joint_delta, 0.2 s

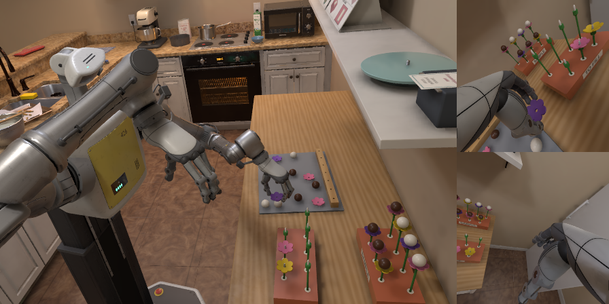R joints 111 76 -65 120 -88 103 -95, 464 -198 1348, 0 0 -100, 95 -32 0, 104, tips 9 -10 133, 25 112 135, 7 113 135, -11 113 131. L joints 14 47 -28 129 28 -79 39, 545 273 937, 0 1 -100, -98 21 0, 45, tips 13 -19 134, 26 -81 135, 7 -80 135, -11 -45 64. Torso joints 800. Base. Camera 754 -713 1776, -31 79 -53, 95 30 -11

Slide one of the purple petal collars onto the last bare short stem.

R500500500500500500500500t500500500i500500500 L548467462520495456512485t500494499i499503499m500503499r500500500 B500500500
